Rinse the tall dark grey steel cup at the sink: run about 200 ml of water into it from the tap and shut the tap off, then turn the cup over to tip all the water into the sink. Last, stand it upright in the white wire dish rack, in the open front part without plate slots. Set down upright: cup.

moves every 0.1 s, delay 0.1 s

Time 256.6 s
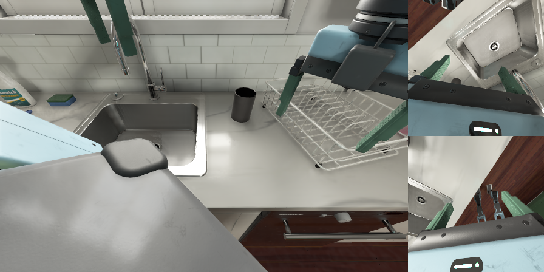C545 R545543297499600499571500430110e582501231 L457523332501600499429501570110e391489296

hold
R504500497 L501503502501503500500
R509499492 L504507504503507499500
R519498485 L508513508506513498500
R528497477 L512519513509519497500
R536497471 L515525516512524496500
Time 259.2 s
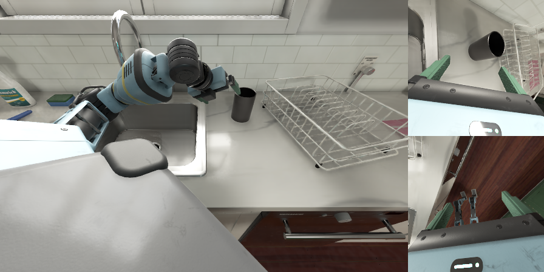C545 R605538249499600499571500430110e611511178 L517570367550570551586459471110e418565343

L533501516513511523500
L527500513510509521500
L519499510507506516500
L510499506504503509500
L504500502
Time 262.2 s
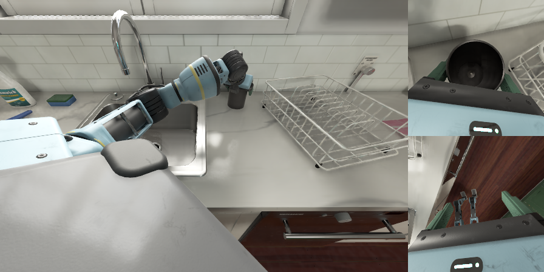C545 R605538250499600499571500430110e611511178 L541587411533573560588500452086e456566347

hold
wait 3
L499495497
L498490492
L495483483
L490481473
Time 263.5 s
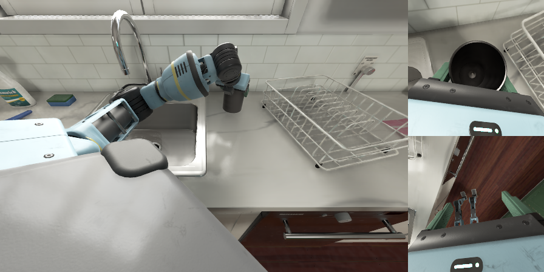C545 R605538249499600499571500430110e611511178 L530578388533573560588500452081e440566348

L451498476
L444500490
L439500499500501500500
L437502504
L440506506
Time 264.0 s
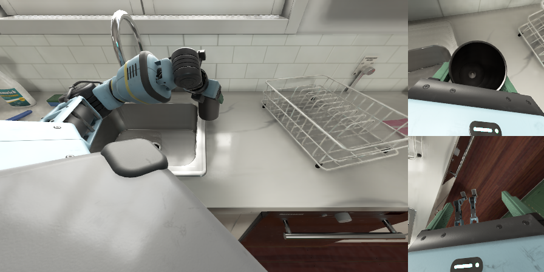C546 R605538249499600499571500430110e611511178 L502577377533573560587500452081e410559341

L446516505
L454526503501499501500
L460536501501498501500e477467473
L465543500500498500500e486481481
L468547500500498500500
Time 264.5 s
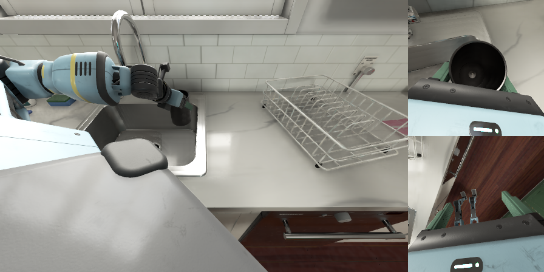C545 R605538250499600499571500430110e611511178 L474589379532573560588500453081e384535323

L468547499500498500500
L467542498500498500500
L465534498500498501500
L463526498500498501500
L461520498500498500500
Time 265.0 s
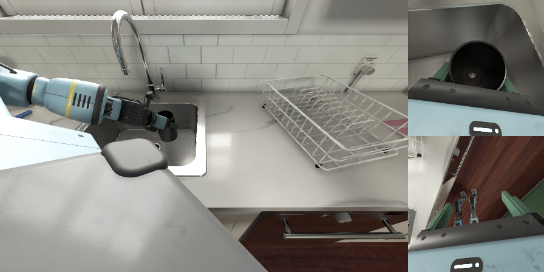C545 R605538250499600499571500430110e611511178 L456613378530573561590499456081e381530318

L463516498500498500500
L467514499e492500488
L477514499
L486514500500499500500
L493512499
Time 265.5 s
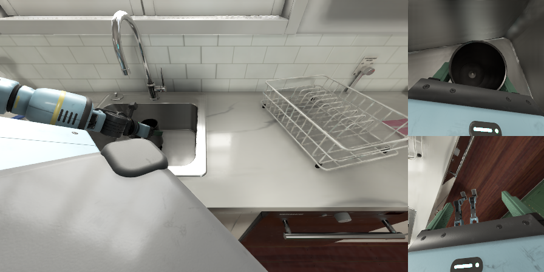C545 R605538250499600499571500430110e611511178 L438623377529573562591499459081e377529312

L498507500
hold
L500500500
hold
hold
L500501500
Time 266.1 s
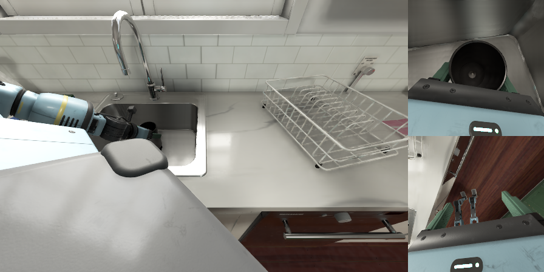C545 R605538250499600499571500430110e611511178 L436627377528573562592499460081e377531312

L500503500
L500505500
L500505500
L500505500
L500505499
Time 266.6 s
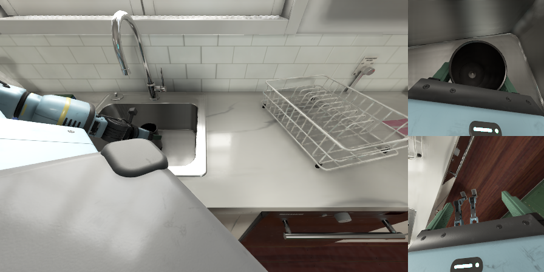C545 R605538250499600499571500430110e611511178 L436629377528573562592499460081e377532313

L500505499
L500505500
L500499500
hold
hold
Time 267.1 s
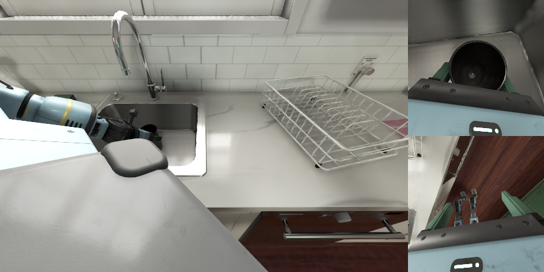C545 R605538250499600499571500430110e611511178 L436630377528573562592499460081e377533314

hold
hold
hold
L500500500500500500529
hold
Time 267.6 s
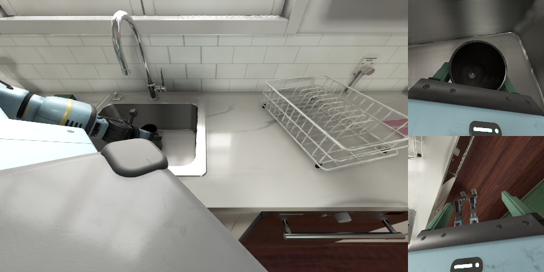C545 R605538250499600499571500430110e611511178 L436630377528573562592499460081e377533314

hold
hold
hold
L499497498
L498491496
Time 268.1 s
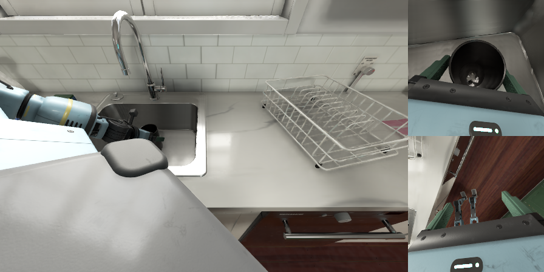C545 R605538250499600499571500430110e611511178 L436630377528573562592499460110e377533314

L497483493
L495476491
L495471488
L495468487500501500500
L497471487499504501500
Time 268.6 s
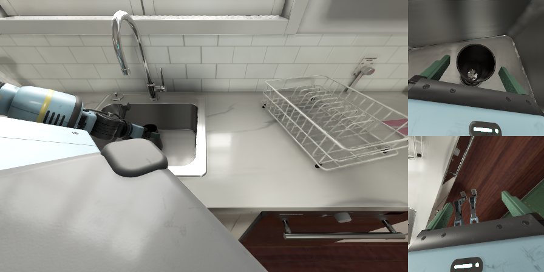C545 R605538250499600499571500430110e611511178 L434618372528573562592499460110e376524307

L500475489498508502500
L506482490497515503500
L510488490495521504500
L512493491494525505500
L514495492493527506500
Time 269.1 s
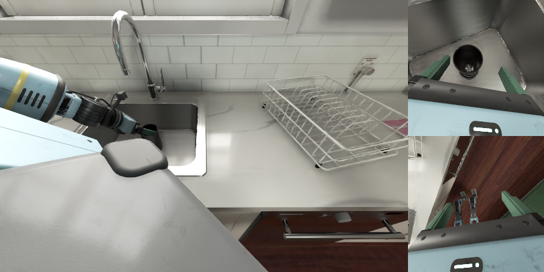C545 R605538250499600499571500430110e611511178 L436607366539578549578501437110e381507302

L515496492493526506500
L514496493494524505500
L514493499498517505500
L515490506501507505500
L517487514505495505500
